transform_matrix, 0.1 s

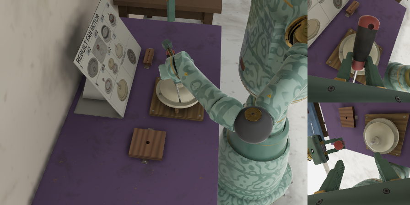R 418 -92 336, 0 60 -80, 1 -80 -60, 60. L 416 80 231, 0 -69 -72, -99 -12 11, 24. Base. Camera 529 1022 1090, -3 -68 -73, -100 4 0
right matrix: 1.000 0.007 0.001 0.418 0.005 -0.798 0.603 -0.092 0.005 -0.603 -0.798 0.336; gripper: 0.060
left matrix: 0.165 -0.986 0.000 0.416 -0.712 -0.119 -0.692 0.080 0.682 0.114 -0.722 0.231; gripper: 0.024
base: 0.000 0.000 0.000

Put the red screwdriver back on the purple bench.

right matrix: 1.000 0.008 -0.003 0.417 0.008 -0.800 0.601 -0.122 0.003 -0.601 -0.800 0.335
left matrix: 0.318 -0.948 0.002 0.419 -0.757 -0.255 -0.602 0.130 0.571 0.189 -0.799 0.203; gripper: 0.000
